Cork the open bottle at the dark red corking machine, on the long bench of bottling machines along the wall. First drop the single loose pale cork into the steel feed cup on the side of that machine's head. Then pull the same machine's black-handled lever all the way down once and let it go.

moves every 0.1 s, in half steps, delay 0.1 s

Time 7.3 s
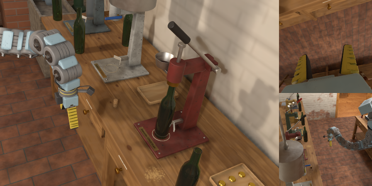C538 R455706463500600500548500412092e415649502

hold
B500496506
B500486520
B500473538
B499463552
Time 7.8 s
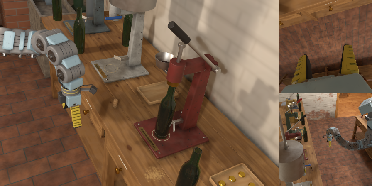C538 R459707466500600500551500414092e416650502

B497458558
B495460556
B495468546
B496480530
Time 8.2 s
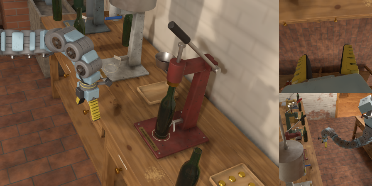C538 R473706476500600500565500424092e424649506

hold
hold
hold
hold
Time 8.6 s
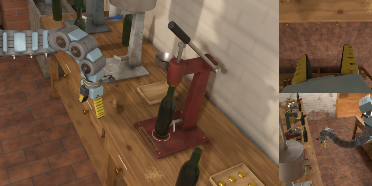C538 R475706479500600500568500426092e426649507

hold
hold
R507520526506504492466e495522520
R515540552512506484500e486544538
R514550571515508478500
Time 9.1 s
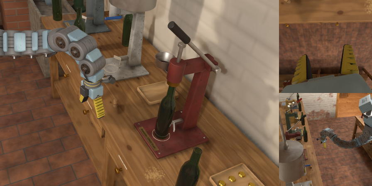C538 R476708481503600502567500425091e426651508

R517552579516508477500
R518550585518508473500
R517546588518510473500
R512540593520510474500e448576555
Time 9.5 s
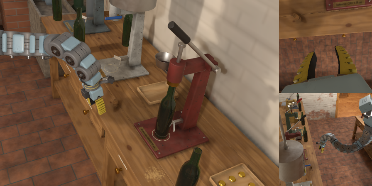C538 R480719498520597514562498421059e419660519

R511534595520510472500e445582549
R513526600520510468500e432566556
R504528605519510469500e432552558
R505524598519510471500e431544555
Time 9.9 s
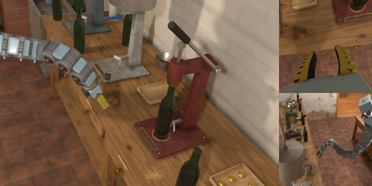C538 R483727518540588525555498417059e407674530

R505524594520510472500e434542548
R505524576517510475500e445542535
R505522554512508481500e460534523
R501514530507504490500e479516512
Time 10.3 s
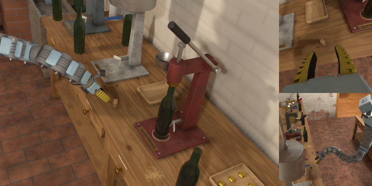C538 R484732538558574532549499413059e394683540

R502506510
hold
hold
R499500502
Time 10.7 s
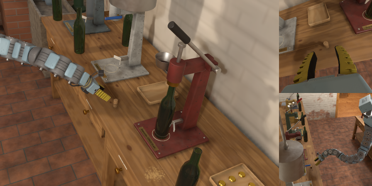C538 R484734541562571533547500412059e391685542

hold
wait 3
R515516510
R531534518
R542542519
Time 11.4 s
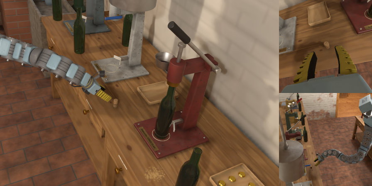C538 R487737543562571534547500412059e392686541

R543548521
R543546521
R539542519
R531532515
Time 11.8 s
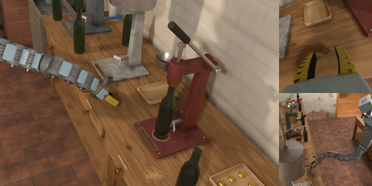C538 R496747548562571533547500412059e400690536

R520522510
R508512506
hold
hold
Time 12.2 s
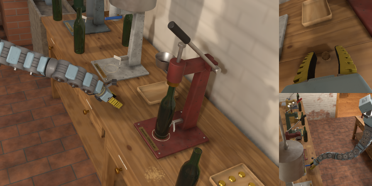C538 R500751550562571533547500412059e404692532

hold
R500500500500500500460
R500500500500500500460
R500500500500500500460
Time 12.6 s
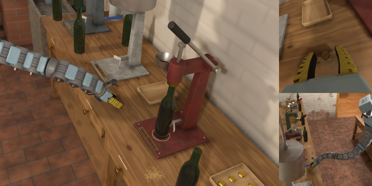C538 R500751550562571533547500412054e404692532

R500500500500500500460
R500500500500500500471
R500502500
R500498500
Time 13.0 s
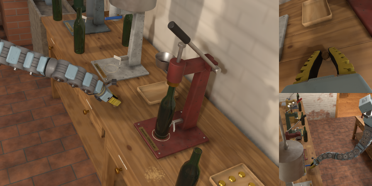C538 R500751550562571534547500412019e404692532

R500478500
R503448499
R507420495
R509406491e506450525
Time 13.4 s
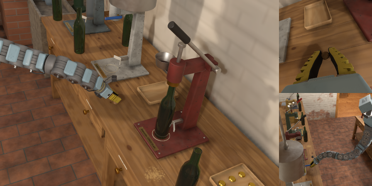C538 R500743549562571534547500412018e404689534

R514402480500502500500e514446516
R519404469500504500500e521450503
R523408462500506500500e527452495
R527408458500506500500e530456488
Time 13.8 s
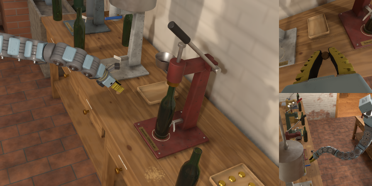C538 R503722544563571532545500411018e406679537

R526412457499506502500e535468479
R525412459499506502500e536468477
R527406458500506500500e538456476
R527410460500504500500e539452475
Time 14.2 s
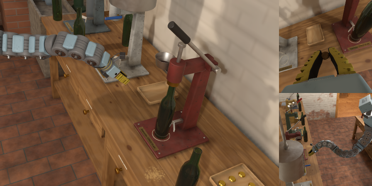C538 R509702534564571529541500409018e413671534

R526410457500504500500e538450472
R527410455500506500500e539448470
R526412457502506501500e538444468
R525410459500506500500
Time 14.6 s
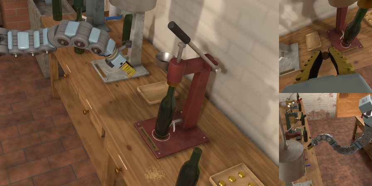C538 R514682525566571526537500407018e421660528

R527412460500504500500
R528410460500504500500
R536412467500504500500
R545414480501504498500
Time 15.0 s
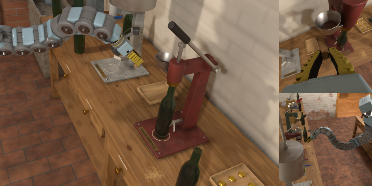C538 R520662516567571523533499406018e430647519

R552424494
R554434504
R561446512e550444449
R569460523e554450462
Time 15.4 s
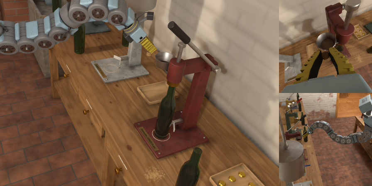C538 R532646515567571522532499405018e439632507

R568486525e551464478
R553528519501502498500
R534558517
R518556513
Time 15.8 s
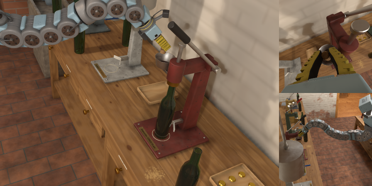C538 R545647519567571522531500405018e449624501

R510534507
R503518504
R501508503
hold
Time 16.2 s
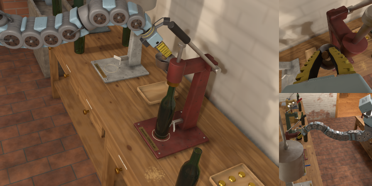C538 R547653520568570522531500405018e450628502

hold
R499502502502498501535
hold
R501500498500500500500
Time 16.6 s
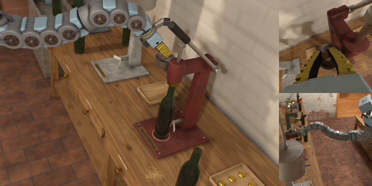C538 R547654520567571523532500405023e450628502

hold
hold
hold
R492490498
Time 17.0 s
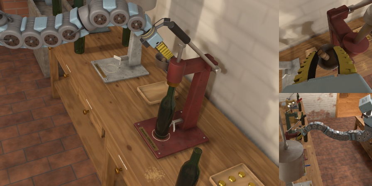C538 R547654520567571523532500405048e450628501

R480470495
R471452486
R468434471501498498500
R468432455502496496500
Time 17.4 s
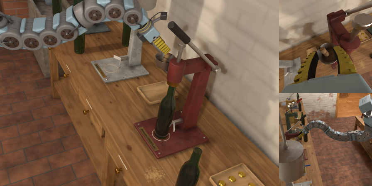C538 R542646518567570523532500405048e448627502

R475434438504494493500
R480438428504494491500
R483442422504494491500
R484444423504492491500
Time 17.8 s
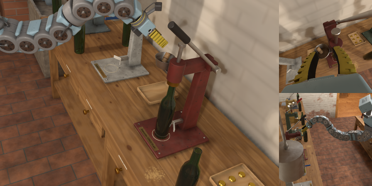C538 R537632504571566527535500406048e446624492

R484444423504492491500
R483444425504492491500
R483444427504492491500
R483444422504492491500
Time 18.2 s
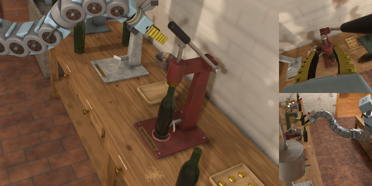C538 R533619487573560533541501409048e442618475

R483444422504492491500
R486444424505494489500
R492444429505494489500
R511456450504494493500
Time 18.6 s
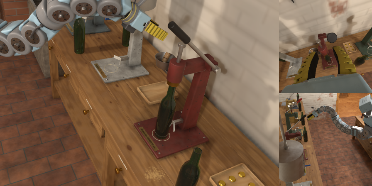C538 R529607470576553539545500411048e437610456

R543478490503496495500e506446478
R556496523
R543506526
R528506516
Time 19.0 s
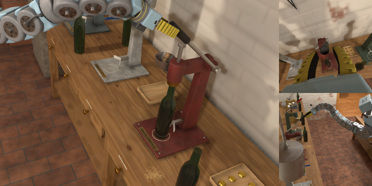C538 R538603468576550542548501412048e438597449

hold
hold
hold
hold
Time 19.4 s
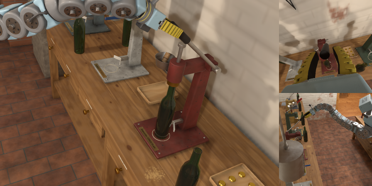C538 R540603470576550541548500412048e440596451

R501500503500500500460
R500500500500500500460
R500500500500500500460
R500500500500500500465
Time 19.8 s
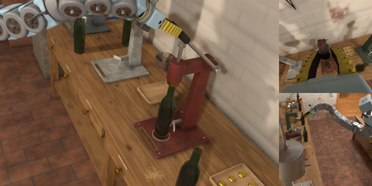C538 R540603470576550541547500412026e440596451

hold
hold
R497508501501500498500
R487522494504500493500
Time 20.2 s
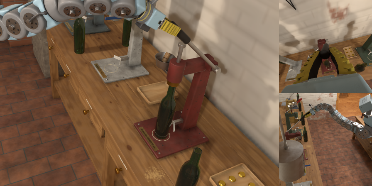C538 R540603469576550541547500412021e440596451

R475540488506500487500e476586490
R468556484511500483500e461602488
R467562481512498479500e453606492
R469566482512498479500e453602499
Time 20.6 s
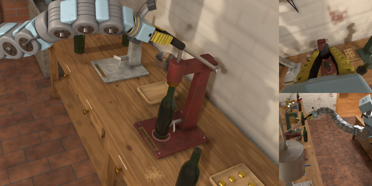C538 R534612466581538544547500412021e434613450

R471566486512500479500e454592507
R475562488512502479500e461588516
R473574487511500483500
R471586486511500483500
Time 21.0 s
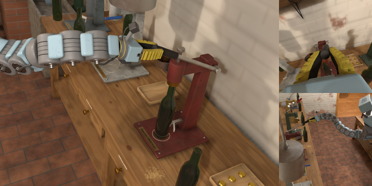C538 R529623464586519546547499412021e425633452

R475588488511500483500
R477592489512500484500
R480596490512500484500
R484594492511500483500
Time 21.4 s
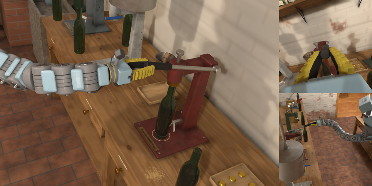C538 R525638461588500548548499412021e420654456

R487596494511500483500
R492590498510500485500
R494588499509500487500
R497572501508500488500
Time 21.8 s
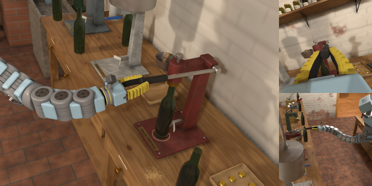C538 R523654460587482547548499412021e415669456

R498558499505500494500
R500524500
hold
hold
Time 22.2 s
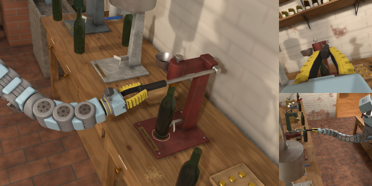C538 R523661460585475547548500412021e415673453

R497526501499500502500
R500530500500502500500
hold
R496504500499500502500
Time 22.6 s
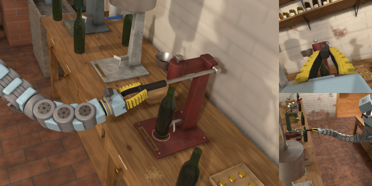C538 R523661460585473546548499412022e415674453

hold
hold
hold
hold
R496504500499498502540
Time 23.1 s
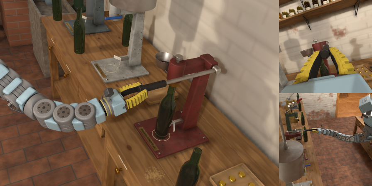C538 R523661460585474546548500412022e415674453

R496504500499498502540
R496504500500500500540
R500500500500500500540
R501500498500500500532
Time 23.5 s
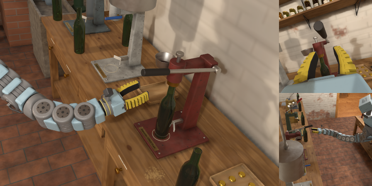C538 R522661461585474547548500412060e415674453

R501500498
hold
hold
R488500492
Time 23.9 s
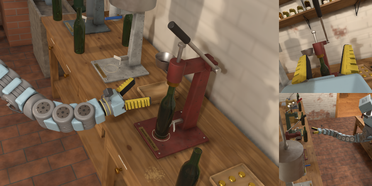C538 R522661460585474547548500412092e415674453

R461500479
R443502467
R442502469
R455500478
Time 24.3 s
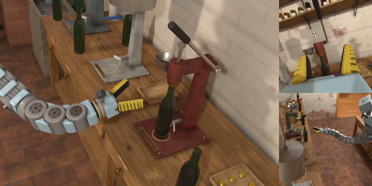C538 R515661456585475546548500412092e410678454

R479498488
hold
R501500503
hold
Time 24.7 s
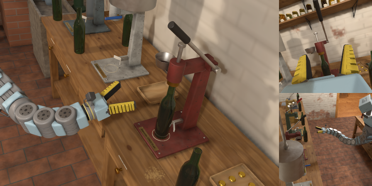C538 R509661453585475547548500412092e406681454

hold
hold
hold
hold
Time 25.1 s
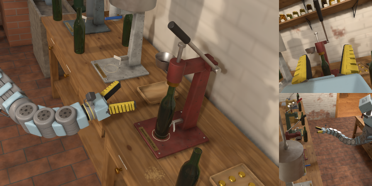C538 R509661453585475547548500412092e406681454

hold
hold
hold
hold
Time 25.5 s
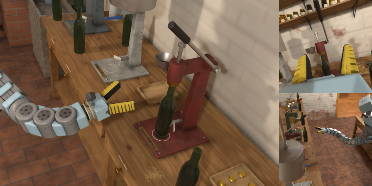C538 R509661453585474547548500412092e406681454

done
